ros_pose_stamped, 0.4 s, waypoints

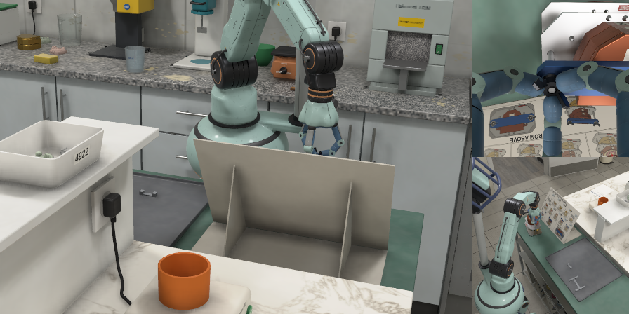R 390 348 154, -1 1 -100, 67 74 0, 12, tips 0 -15 130, 16 5 131, -8 8 130. Base. Camera 1974 622 741, -90 -27 -35, -30 95 3
pose: {position: {x: 0.3897, y: 0.3482, z: 0.1540}, orientation: {x: -0.360, y: -0.933, z: -0.002, w: 0.009}}
gripper: {position: 0.0124}
thumb: {thumb_x: 0.0000, thumb_y: -0.0148, thumb_z: 0.1305}
index: {index_x: 0.0158, index_y: 0.0055, index_z: 0.1311}
middle: {middle_x: -0.0081, middle_y: 0.0075, middle_z: 0.1297}
base: {forward: 0.0000, left: 0.0000, turn_left: 0.000}

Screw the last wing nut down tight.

pose: {position: {x: 0.3867, y: 0.3502, z: 0.1507}, orientation: {x: -0.569, y: -0.822, z: -0.002, w: 0.004}}
gripper: {position: 0.0000}
thumb: {thumb_x: 0.0000, thumb_y: -0.0083, thumb_z: 0.1265}
index: {index_x: 0.0003, index_y: 0.0002, index_z: 0.1218}
middle: {middle_x: -0.0018, middle_y: 0.0004, middle_z: 0.1230}
base: {forward: 0.0000, left: -0.0001, turn_left: -0.001}
